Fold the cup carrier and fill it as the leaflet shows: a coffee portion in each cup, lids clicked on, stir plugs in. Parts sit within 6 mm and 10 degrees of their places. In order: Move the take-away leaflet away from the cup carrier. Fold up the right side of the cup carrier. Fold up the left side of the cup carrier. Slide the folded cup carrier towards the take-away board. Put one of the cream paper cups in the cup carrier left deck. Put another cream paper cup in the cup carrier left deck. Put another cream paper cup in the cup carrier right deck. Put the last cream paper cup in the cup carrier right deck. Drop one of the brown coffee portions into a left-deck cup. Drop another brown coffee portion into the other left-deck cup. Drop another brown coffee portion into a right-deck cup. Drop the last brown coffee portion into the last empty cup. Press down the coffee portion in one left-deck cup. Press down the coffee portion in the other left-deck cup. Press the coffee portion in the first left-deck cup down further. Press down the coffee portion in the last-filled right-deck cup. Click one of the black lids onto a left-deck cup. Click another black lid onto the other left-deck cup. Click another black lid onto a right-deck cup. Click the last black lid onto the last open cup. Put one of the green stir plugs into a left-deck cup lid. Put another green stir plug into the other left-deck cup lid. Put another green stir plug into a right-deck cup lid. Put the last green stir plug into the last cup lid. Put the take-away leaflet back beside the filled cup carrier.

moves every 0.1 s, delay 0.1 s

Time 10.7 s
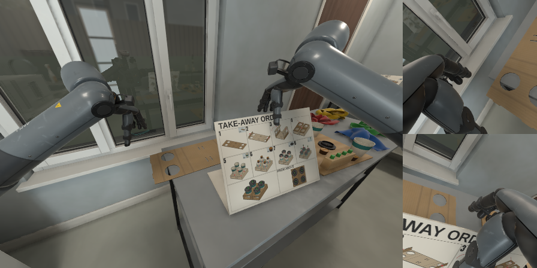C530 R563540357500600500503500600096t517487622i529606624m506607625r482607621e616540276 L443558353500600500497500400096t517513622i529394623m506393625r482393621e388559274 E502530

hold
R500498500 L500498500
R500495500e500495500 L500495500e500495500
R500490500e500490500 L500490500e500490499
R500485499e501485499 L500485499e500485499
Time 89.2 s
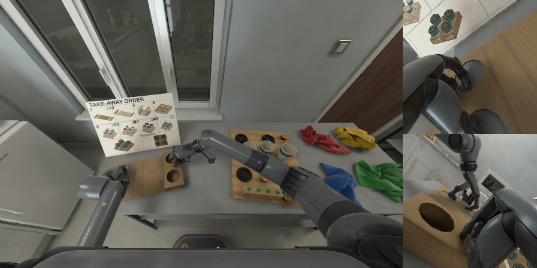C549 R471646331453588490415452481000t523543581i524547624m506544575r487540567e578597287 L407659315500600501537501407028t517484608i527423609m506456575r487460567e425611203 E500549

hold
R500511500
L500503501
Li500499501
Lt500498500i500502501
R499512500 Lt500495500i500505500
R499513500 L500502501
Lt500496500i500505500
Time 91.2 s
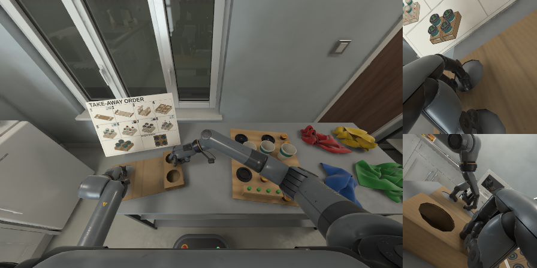C549 R471646331452587489415451481000t523543581i524547624m506544575r487540567e577597287 L407659315500600500537500407017t517477608i526431609m506456570r487460562e425611204 E500549

Ri500502500
Ri500502500 L499500502500500501500m500500497r500500497
Ri500503500 L500495502498500505500
L502488502497500510500m500500497r500499498
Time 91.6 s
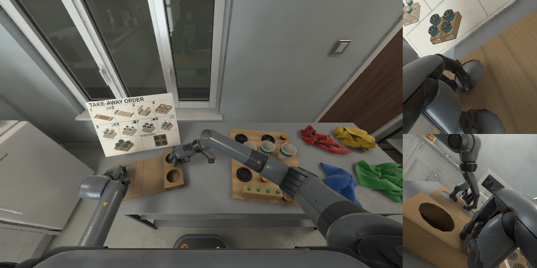C549 R471646331452587489415451481000t523543581i524547624m506544575r487540567e577597287 L407659315498600500538501407017t517477608i526431609m506456567r487460559e426611204 E500549

Ri500504501 L505483502497500514500
L508480503496501517500
R500513500 L511479504495501518500t502484495i499516493m500499499r500499499
Ri500504501 L513479505496500518500
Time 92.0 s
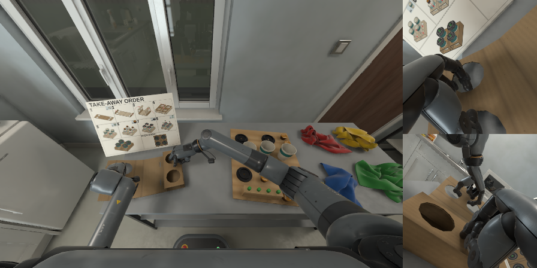C549 R471646331452587489415451481000t523543581i524548624m506544575r487540567e578597287 L410650315472596493537504407017t517477608i526432609m506456564r487459557e427613207 E500549

L516482506496500518500
R499513500i500504501 L517484506496501518500
L515488506496501515500
L511492505497501510500
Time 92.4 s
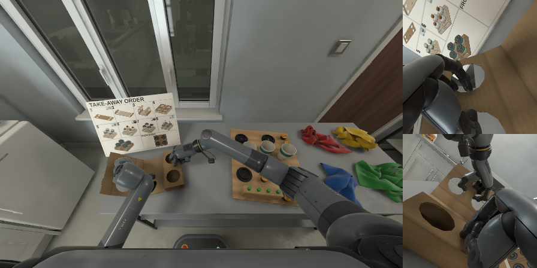C549 R471646331452587489415451481000t523543581i524549624m506544575r487540567e578597287 L415643316450586489536509407016t516476608i526432610m506455564r487458557e428615212 E500549

Ri500504501 L502499503499501501500
L493506501501500494500
L487510499502500489500t504484493r500499500
L485512498502500486500t501492497i499506499e494494486
